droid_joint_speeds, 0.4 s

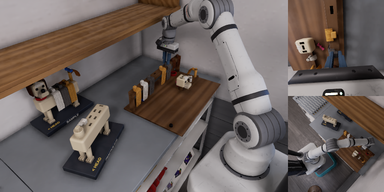R joints 25 43 73 2 62 -126, 657 -275 145, 4 1 -100, 98 17 4, 13. Torso joints 484. Base. Camera -21 564 699, 58 -56 -60, -71 -71 -2

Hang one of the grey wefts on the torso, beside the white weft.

[0.00, -0.04, -0.03, 0.00, 0.07, 0.00, 1.00, 0.000, 0.000, 0.000, 0.000]
